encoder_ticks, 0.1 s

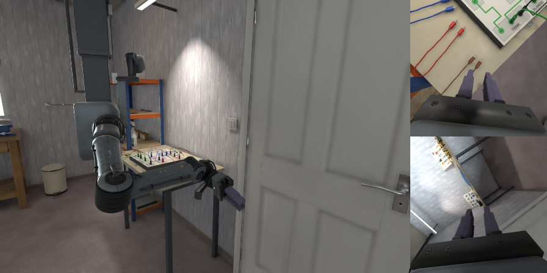R joints -4 71 -3 116 -23 -99 45, 451 -618 991, 28 -91 -29, 26 37 -89, 25. L joints 35 124 -100 79 -10 61 -135, 85 761 920, 37 -28 -89, -58 -81 1, 25. Torso joints 354. Base. Camera 92 -1163 1355, 38 90 -20, 92 -38 2
2001,2854,2009,3369,1787,919,2563,25,2442,3463,910,2943,1938,2737,511,25,354,0,0,2048

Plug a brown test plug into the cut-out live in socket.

2003,2855,2007,3368,1787,918,2563,25,2556,3352,779,2733,2002,2926,449,25,354,0,0,2048
